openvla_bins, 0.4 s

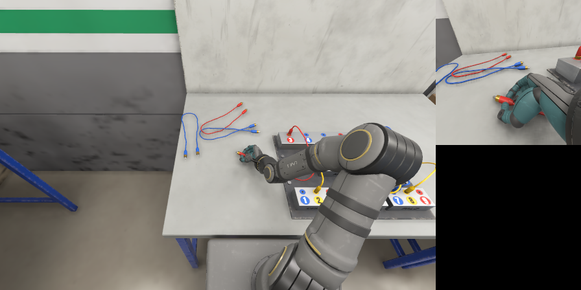R 98 40 816, -67 18 72, 44 -69 58, 4, tips 14 26 90, 15 48 91, 5 37 61. Base. Head 0 50. Camera 652, 0 -64 -77

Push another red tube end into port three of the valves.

129 117 115 128 128 128 0 128 130 127 128 128 127 128 128 126 128 128 128 128 128
